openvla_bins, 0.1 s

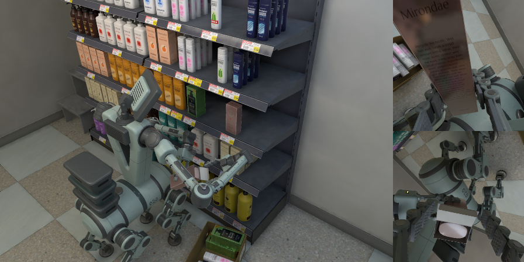R 62 222 1738, -74 41 54, 9 85 -52, 84. L -90 256 1782, -21 94 -27, -66 -34 -67, 43. Camera 1856, -4 -82 -58

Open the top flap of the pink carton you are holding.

128 128 128 128 128 128 196 128 128 128 128 128 128 75
